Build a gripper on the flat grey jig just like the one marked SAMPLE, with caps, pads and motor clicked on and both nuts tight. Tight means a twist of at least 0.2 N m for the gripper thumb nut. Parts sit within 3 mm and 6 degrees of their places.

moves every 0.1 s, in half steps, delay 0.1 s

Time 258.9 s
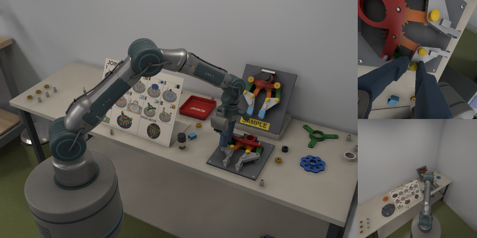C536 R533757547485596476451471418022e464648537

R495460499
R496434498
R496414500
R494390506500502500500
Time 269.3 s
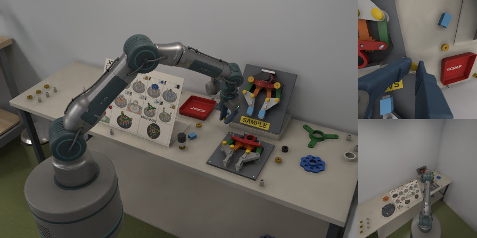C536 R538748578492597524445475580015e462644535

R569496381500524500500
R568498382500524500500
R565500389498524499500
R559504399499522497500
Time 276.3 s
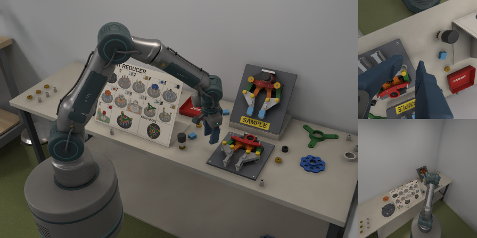C536 R515744550496598522463479590035e441625522

R368496540497490503500
R368496542497490503500
R370498541496492503500
R377498538496492503500
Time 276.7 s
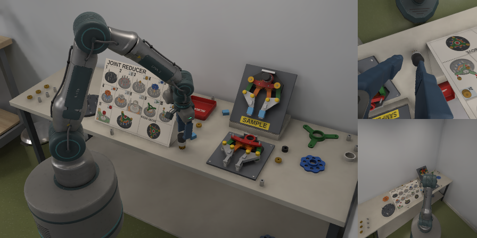C536 R488744558494598518457481588035e425617524

R393496534498492504500
R411496528499492502500
R437498520
R458498513499498502500
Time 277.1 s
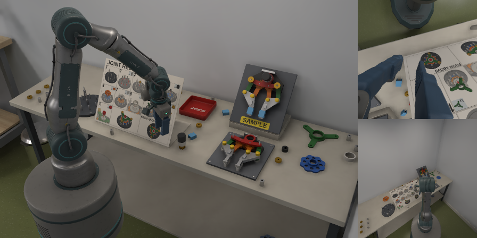C536 R466744565493598516452483586035e411613523

R478498506
hold
hold
hold
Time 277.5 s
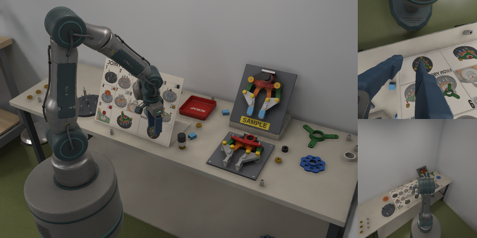C536 R461744567492599515452483586035e408613523

hold
hold
R500498500
hold
hold
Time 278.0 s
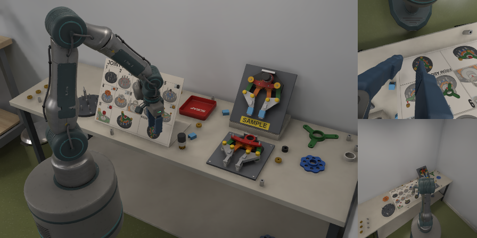C536 R461744567492599515452483586035e408613523

hold
B500498500
B501493500
B503485500
B505476500
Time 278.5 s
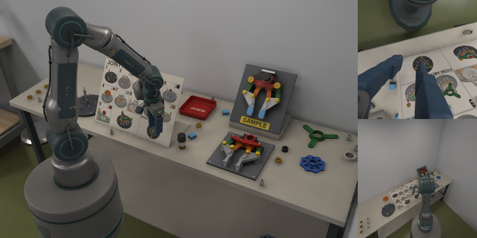C536 R462744566492599515452483586035e411613522

B507467500
B508460500
B509453500
B510447500
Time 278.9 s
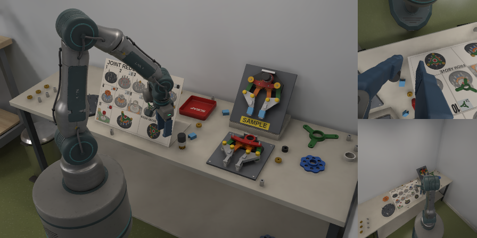C536 R473744560492599515452483586035e420613516

B512441500
B513436500
B514432500
B514429500
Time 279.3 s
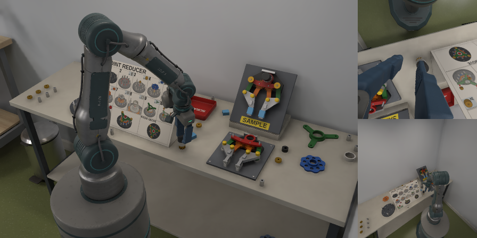C536 R493744548492599515452483586035e441613504

B514427499
B515426499
B515426500
B515428500
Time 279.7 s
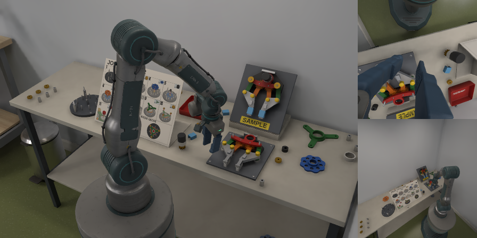C536 R520744532492599515452483586035e467613489

B514430500
R496498500 B513433500
B512437500
B511442500
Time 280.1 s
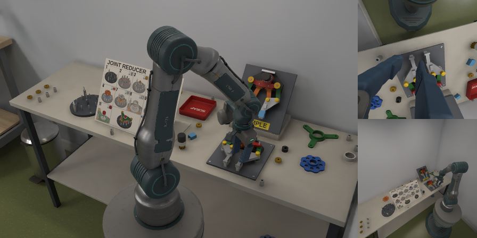C536 R545744517492598515452483586035e493613474

R497498501 B510448500
B509454500
B508462500
B506470500
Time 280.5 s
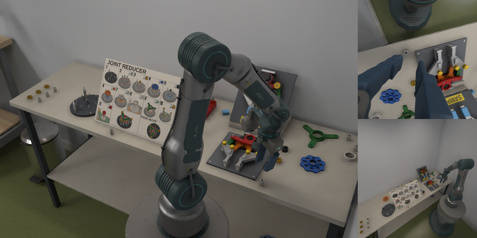C536 R564744506492598515452483586035e512613463

B505478500
B503486500
hold
hold
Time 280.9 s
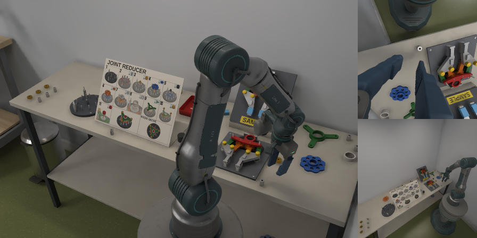C536 R573744501492598515452483586035e521613458

hold
hold
R499498502
R495498518
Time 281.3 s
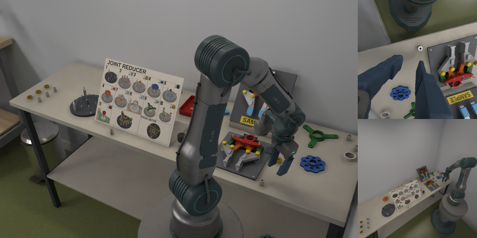C536 R573744501492598515452483586035e521613457

R493498537500498500500
R487498564500496500500
R480498583497496501500
R463498603497494501500
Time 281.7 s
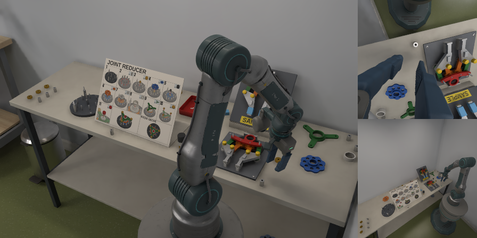C536 R572744508492599515451483585035e522613460

R448498615500492500500
R434498619500492500500
R427498619499492502500
R423498619499492502500
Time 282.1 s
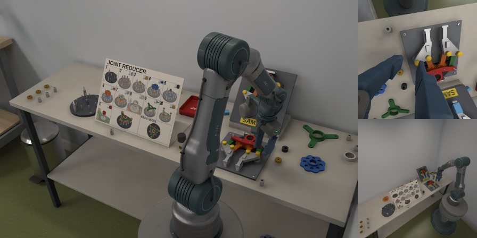C536 R563744531491599511447486583035e523615471

R422498616499490502500
R420498615499490502500
R420496615500490503500
R418498613500492503500
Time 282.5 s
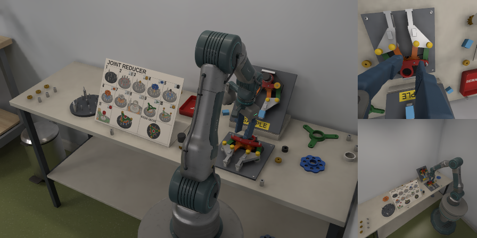C536 R547744555490599508441488580035e521619484

R418498613499492502500
R416498612499490502500
R416496607499490502500
R418496593499492502500
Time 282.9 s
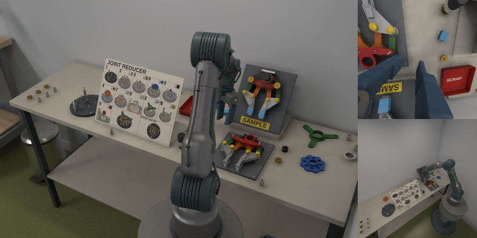C536 R531744578490599505436490576035e516626499

R424498577500494500500
R433500553501494501500
R442504531501494501500
R454524517
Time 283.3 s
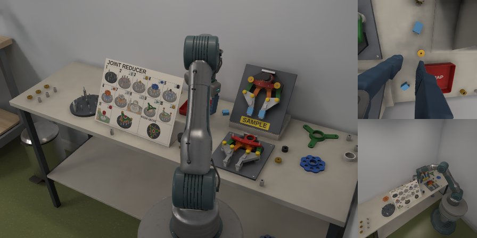C536 R515744595490599502432491573035e511633511

R463542509500498503500
R479548502
R493536499
R500518497
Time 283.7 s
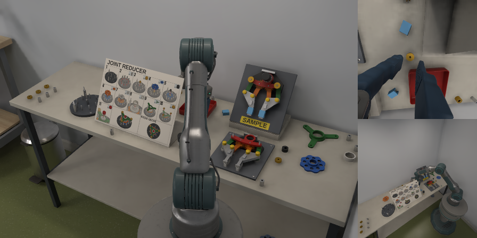C536 R507752598489599502431491572035e508637516

hold
hold
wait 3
R503496494
hold
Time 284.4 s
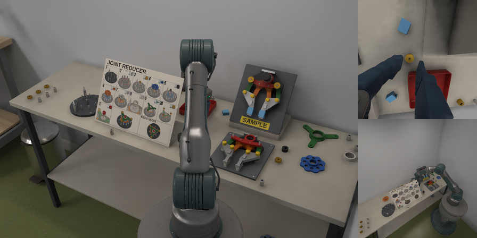C536 R507754598488599502431490572035e508638517

hold
hold
R500508494
R501520490501498499500
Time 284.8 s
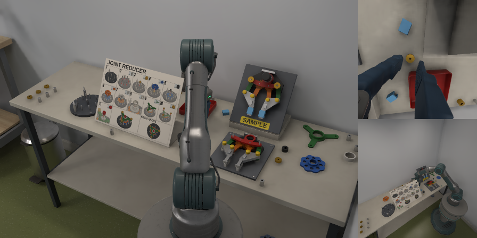C536 R507754597488599502431490572035e508638516

R501532490
R500538494
R500540497
R500534497
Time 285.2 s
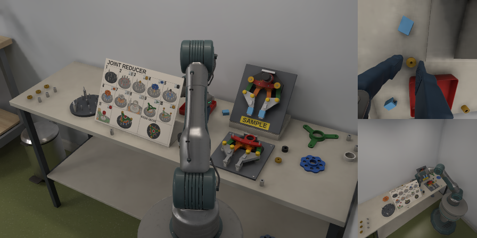C536 R508762596489599502430491571035e508640518

R501524496
R501514496
R501506496
hold
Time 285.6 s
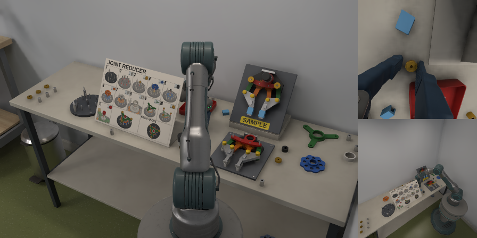C536 R508767596489599502430491571035e508643521

hold
R500496497500500500465
hold
hold
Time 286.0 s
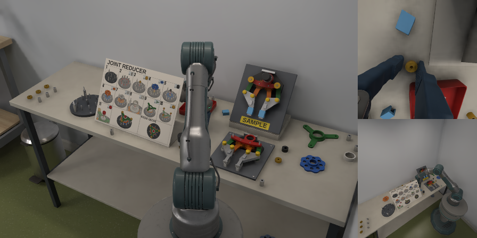C536 R508767596489599502430491571027e508643521

hold
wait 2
R500480497
R501460499
R504436499
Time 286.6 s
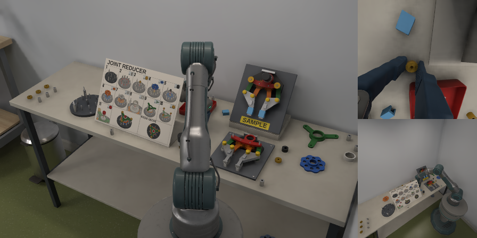C536 R508766596489599502430491571026e508642520

R510422499
R521422501
R533436501
R545464497499494501500
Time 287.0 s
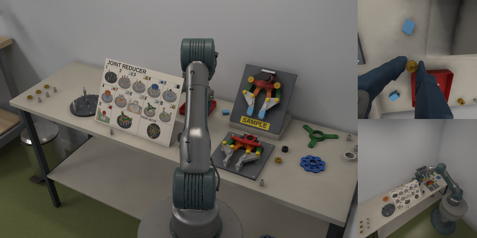C536 R510752596489599503430490571026e509637514

R558484490500486500500
R574496470499468499500
R583496451499450499500
R585496437499440498500
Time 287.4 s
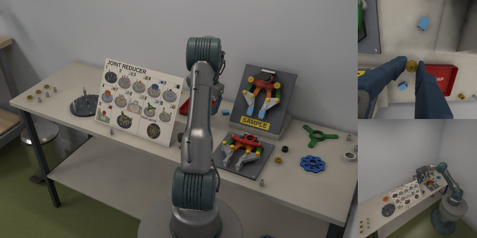C536 R521748595489599501423491563026e514636513

R583498433499436498500
R580498431499434498500
R577496430499434498500
R574498430500434498500
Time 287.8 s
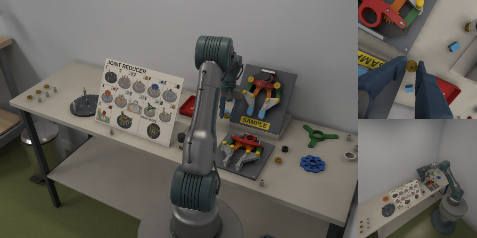C536 R539748582489599497403490523026e521633507

R573496430500434498500
R571498431498434498500
R568496430498436498500
R561498429499436498500
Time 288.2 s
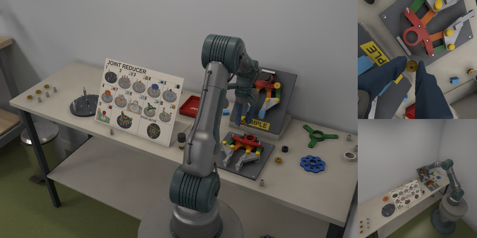C536 R554748568492599493403491476026e526630501

R557496428499434497500
R545498426499434497500
R532498428498438499500
R518500436498446499500
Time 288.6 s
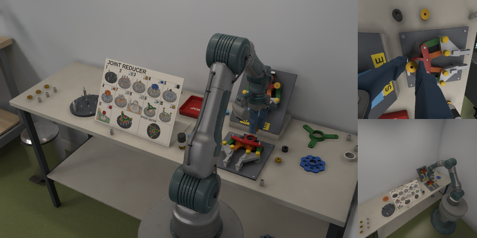C536 R565748554497599490424491435026e529626494

R512502448499456499500
R504506469499474498500
R500512486500490500500
hold
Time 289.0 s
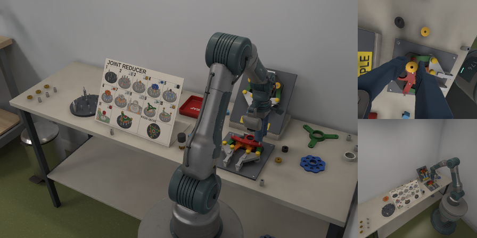C536 R568749543500599490448492415026e529623488

R498502497500500500500
hold
hold
hold
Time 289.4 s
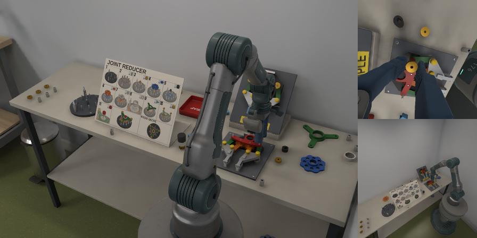C536 R568750543500599490449491415026e529623489

hold
R500498500
hold
hold
R499498498
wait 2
R498500497
R499504494498500501500
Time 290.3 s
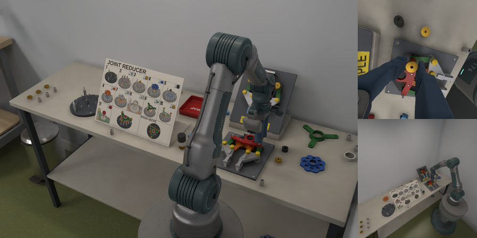C536 R568750543500599490448491415026e529624489

R499506494
R501508497
R499508498
R499508498
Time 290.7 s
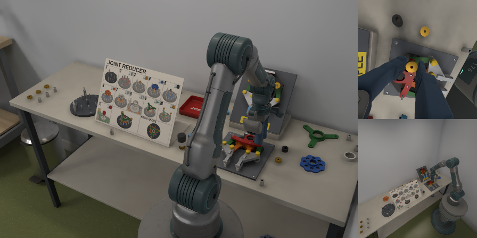C536 R568752542500599489449490415026e530624490

R499506498
R501506497
R501508497
R499508498
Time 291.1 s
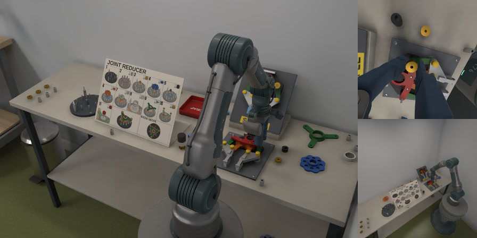C536 R568754542500599489448490415026e530625491

R499506498
R499498498
hold
hold
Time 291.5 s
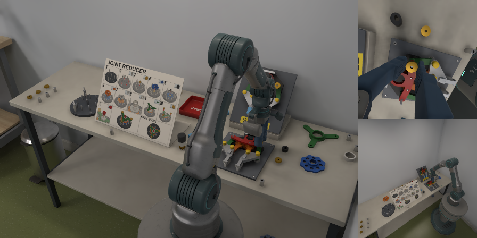C536 R568755542500599489449490415025e531625491

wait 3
R497498502500548500500
R491498505500596500500
R490498510500622500500
R492498512500624500500
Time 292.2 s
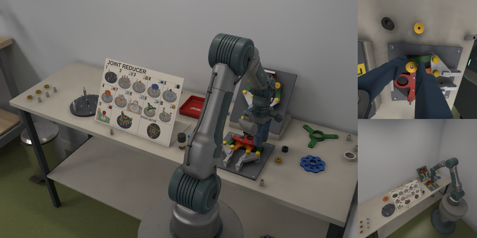C536 R567755543497599489424490435025e531626491

R495498513503624499500
R500498515502624499500
R503498514502624500500
R506498513500624500500
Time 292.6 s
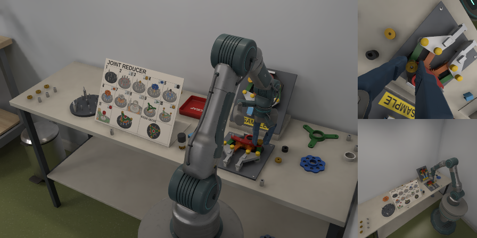C536 R566755546490599495402491518025e533626491

R509498511500622500500
R511498509502622499500
R513498506501624499500
R516498504501624498500
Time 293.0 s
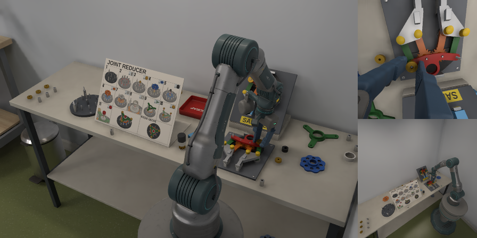C536 R568755548490599504452491587025e534625489

R516498501501624498500
R516498497500624498500
R515498494500624498500
R514496492499622498500
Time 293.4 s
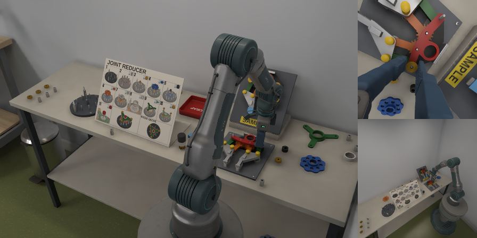C536 R571755549497599510537492592025e532624488

R512496489500620500500
R510496487500618500500
R507496485501618498500
R503496484499614497510
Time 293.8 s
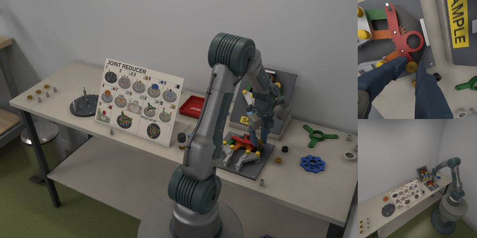C536 R573755547505600508595493532026e531623487

R501496490500580500506
R502496494500536500500
hold
hold
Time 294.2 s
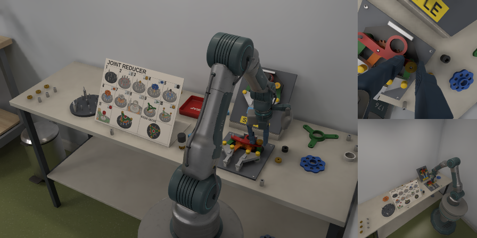C536 R574755545509600503597492475032e530623487

R498498499
hold
hold
R501498504494454499500
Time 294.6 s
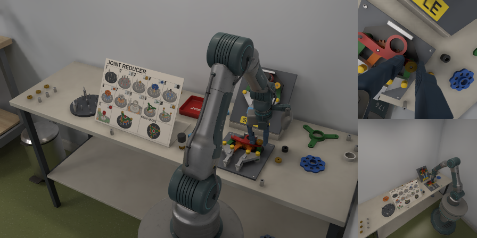C536 R574755545509600503597492476032e530623487

R502498508487408499500
R500498512490384497500
R495498512496384498500
R491498510500384500500
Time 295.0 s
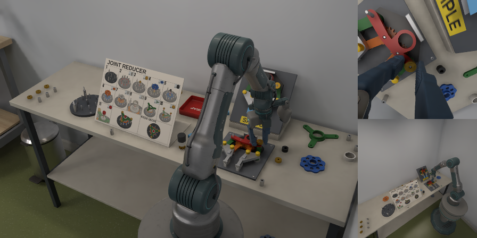C536 R574755547509600502596491527032e530624489

R488498510502384501500
R488498508502384501500
R487498506500384500500
R483498502500384500500
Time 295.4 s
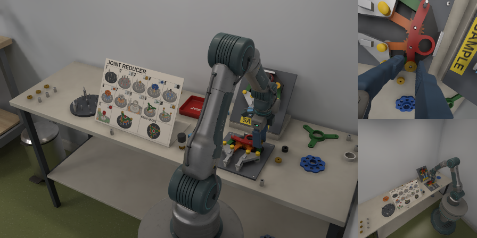C536 R572755549504600508545491589032e531624488

R483498498501384502500
R484498495500384502500
R485500492500384502500
R485500488500384500500
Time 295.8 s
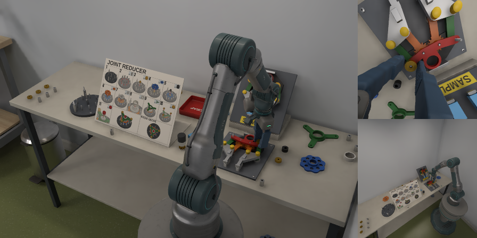C536 R569755549496600508465491593032e531624488

R489498488500384500500
R491496486500384500500
R495498484500384500500
R497498482498386501500
